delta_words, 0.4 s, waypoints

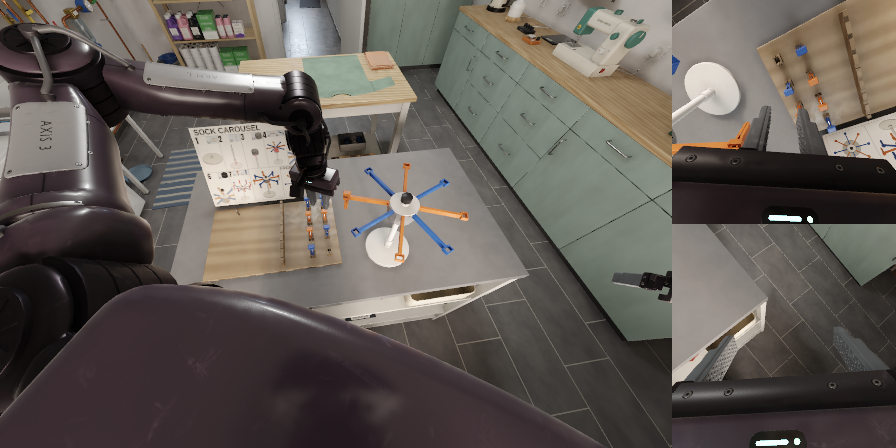R 571 387 108, 40 83 39, 86 -20 -47, 110. L -46 488 383, 6 100 1, -92 6 38, 29. Base. Head 22 57. Camera 1610, 0 84 54, 100 0 0

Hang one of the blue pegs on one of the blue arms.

R right 0 tipaway 0 L left 8 down 44 away 4 tipnear 4 ccw 46 tipright 3 B500500500 E501500
